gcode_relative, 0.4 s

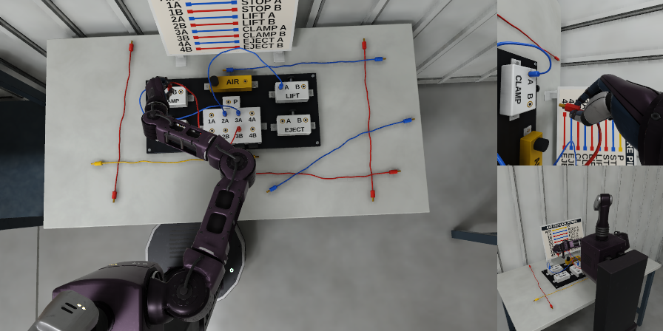R 624 -60 1047, 46 -44 -78, 77 63 10, 3, tips 13 27 104, 14 48 106, 6 38 53, -8 36 47, -19 36 43. Base. Camera 255 -300 2113, 11 0 -99, -4 -100 -1

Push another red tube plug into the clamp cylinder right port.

G91 G1 X20.6 Y-4.0 Z-53.1 A-6.3 B-1.3 C3.3 S0.0
M100 (thumb) 0.3 1.0 -1.0
M100 (index) 0.3 -0.6 -1.1
